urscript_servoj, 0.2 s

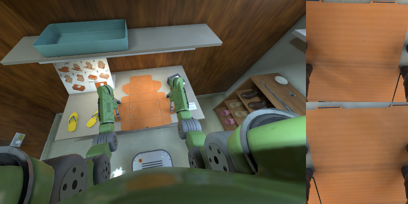R joints 4 -2 47 51 139 120 -45, 518 -230 15, -4 0 -100, -100 0 4, 126, tips 19 -74 147, 18 74 147, -18 74 147, -18 -75 146. L joints 4 6 25 70 134 129 -50, 515 230 15, -4 0 -100, 100 1 -4, 126, tips 19 74 147, 18 -74 147, -18 -74 147, -18 74 146. Torso joints 752. Base. Camera 102 -10 783, 51 -7 -86, -14 -99 0
servoj([0.0728, -0.0325, 0.8120, 0.8825, 2.4249, 2.0955, -0.7905]) # right
rq_move(0) # right
set_thumb([0.019, -0.074, 0.147]) # right
set_index([0.018, 0.074, 0.147]) # right
set_middle([-0.018, 0.074, 0.147]) # right
set_ring([-0.018, -0.075, 0.146]) # right
servoj([0.0767, 0.1128, 0.4332, 1.2135, 2.3331, 2.2530, -0.8806]) # left
rq_move(0) # left
set_thumb([0.019, 0.074, 0.147]) # left
set_index([0.018, -0.074, 0.147]) # left
set_middle([-0.018, -0.074, 0.147]) # left
set_ring([-0.018, 0.074, 0.146]) # left
set_torso([0.752])
set_base([0.000, 0.000, 0.0000])

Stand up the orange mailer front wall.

servoj([0.0778, -0.1317, 0.8630, 0.9409, 2.4028, 2.1338, -0.8186]) # right
set_thumb([0.019, -0.072, 0.147]) # right
set_ring([-0.018, -0.072, 0.147]) # right
servoj([0.0801, 0.0259, 0.4744, 1.2758, 2.3010, 2.3020, -0.9179]) # left
set_thumb([0.019, 0.073, 0.147]) # left
set_ring([-0.018, 0.072, 0.147]) # left
set_base([0.000, 0.000, -0.0003])
